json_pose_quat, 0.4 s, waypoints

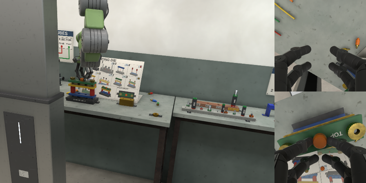R 398 -6 150, 0 0 -100, 28 96 0, 23, tips 18 -20 147, 18 19 146, -18 10 144, -18 -11 144. L 447 264 186, 0 0 -100, 58 -82 0, 35, tips 18 25 146, 18 -25 146, -18 -26 147, -18 25 146. Base. Camera -844 -605 499, 94 18 -30, 22 -97 7
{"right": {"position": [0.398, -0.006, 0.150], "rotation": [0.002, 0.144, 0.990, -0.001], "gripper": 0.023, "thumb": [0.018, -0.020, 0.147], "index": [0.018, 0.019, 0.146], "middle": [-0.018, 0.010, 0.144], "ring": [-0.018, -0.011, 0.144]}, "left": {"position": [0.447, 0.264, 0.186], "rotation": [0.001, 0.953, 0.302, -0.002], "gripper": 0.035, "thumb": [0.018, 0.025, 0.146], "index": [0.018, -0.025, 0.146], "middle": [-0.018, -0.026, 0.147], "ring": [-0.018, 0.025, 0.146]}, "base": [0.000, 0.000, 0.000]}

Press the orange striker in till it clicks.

{"right": {"position": [0.398, -0.006, 0.156], "rotation": [0.002, 0.144, 0.990, 0.000], "gripper": 0.008, "thumb": [0.018, -0.012, 0.144], "index": [0.018, 0.011, 0.144], "middle": [-0.018, 0.011, 0.144], "ring": [-0.018, -0.010, 0.144]}, "left": {"gripper": 0.034, "index": [0.018, -0.025, 0.147], "middle": [-0.018, -0.025, 0.147]}}
